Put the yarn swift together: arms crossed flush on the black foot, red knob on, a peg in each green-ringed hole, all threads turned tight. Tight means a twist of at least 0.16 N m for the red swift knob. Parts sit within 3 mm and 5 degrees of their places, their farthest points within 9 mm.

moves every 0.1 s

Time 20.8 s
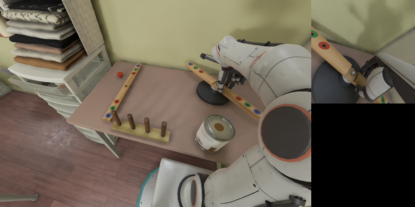C551 R600618371513598487583496556036t524537676i534595678m508594678r485561580l469559572e546530259

R506499485499506500500
R506499486499505500500
R505499488499504500500
R504499491
Rt498537487i498480494
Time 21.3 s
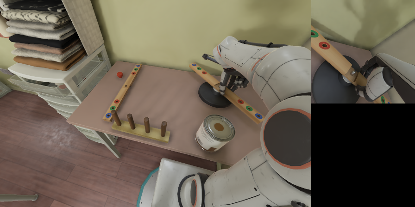C551 R602618367512598485587497550036t524537676i534595678m508594678r485561580l469559572e546530257

hold
hold
R501500499
R500501501t498529492i498485496m500487495
R499500501t500510498i499495499m500495499
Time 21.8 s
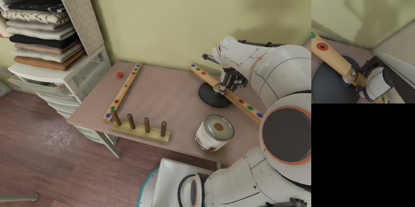C551 R602618368513598485587497550037t522537676i534595678m508595678r485561580l469559572e546530258

R499499499500500500500t502499500i500501500m500499500
Rt502499500i500501500m500501500
R500499499t501499500i500502500m500502500
Rt500499500i500502500m500502500
Rt500495500i500506500m500506500r500499502l500499502
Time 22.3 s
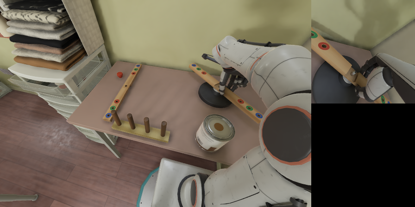C551 R601618368513598485587497550043t523534677i534598678m508598678r485561580l469559572e546530258

Rt499492500i500508500m500508500r500498506
Rt498494500i500506500r500498505l500499506
Rr500498509l502496506
Rt499500500l501498508
R500495499r500499506
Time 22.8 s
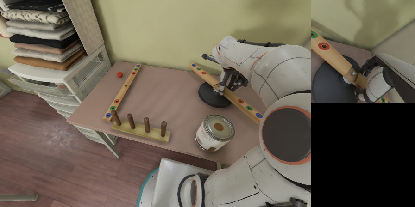C551 R601618368513598485587497550057t522527677i534605678m508605678r486557590l469555581e546530258

R500487499l500501504
R500478499500499500500t500498500i500503500m501503500r500500503l501500502
R500470499500496500500
R499471499500491500500l501499501
R496482499500485500500
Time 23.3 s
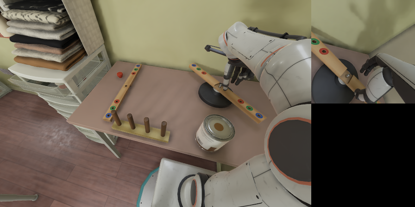C551 R601606368514598486581497558061t522526677i534608678m509608678r486557594l470555584e545530254

R490491501500482500500
R483494503500481499500
R475495505500481499500
R466497506501481500500
R459499507501482501500
